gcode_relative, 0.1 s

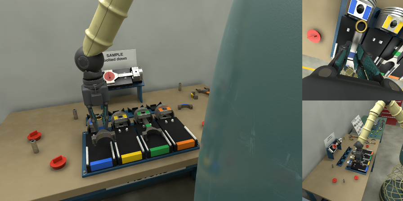R 667 58 117, 0 0 -100, -22 -97 0, 19. Base. Camera 61 226 473, 77 -49 -41, -55 -83 -4

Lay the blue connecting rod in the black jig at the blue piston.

G91 G1 X0.8 Y4.3 Z-8.8 A0.1 B0.0 C-0.6 S9.9
